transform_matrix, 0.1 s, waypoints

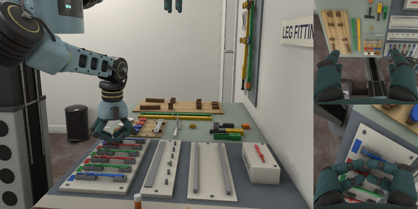R 278 -150 10, -4 7 -100, 90 44 -1, 3, tips 19 -10 109, 19 9 109, -19 9 109, -19 -9 109. L 434 125 409, 0 0 -100, 0 -100 0, 112, tips 19 66 131, 19 -66 131, -19 -66 131, -19 66 131. Base. Camera 515 -957 316, -13 97 -23, 99 13 -1
right matrix: -0.442 0.896 -0.043 0.278 0.893 0.444 0.075 -0.150 0.086 -0.006 -0.996 0.010; gripper: 0.003; thumb: 0.019 -0.010 0.109; index: 0.019 0.009 0.109; middle: -0.019 0.009 0.109; ring: -0.019 -0.009 0.109
left matrix: 1.000 0.000 -0.001 0.434 0.000 -1.000 0.001 0.125 -0.001 -0.001 -1.000 0.409; gripper: 0.112; thumb: 0.019 0.066 0.131; index: 0.019 -0.066 0.131; middle: -0.019 -0.066 0.131; ring: -0.019 0.066 0.131
base: 0.000 0.000 0.000

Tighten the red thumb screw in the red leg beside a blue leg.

right matrix: -0.471 0.882 -0.039 0.279 0.878 0.472 0.076 -0.150 0.085 0.002 -0.996 0.010; gripper: 0.008; thumb: 0.019 -0.012 0.109; index: 0.019 0.012 0.109; middle: -0.019 0.012 0.109; ring: -0.019 -0.012 0.109
left matrix: 1.000 0.000 0.000 0.434 0.000 -1.000 0.001 0.125 0.000 -0.001 -1.000 0.409
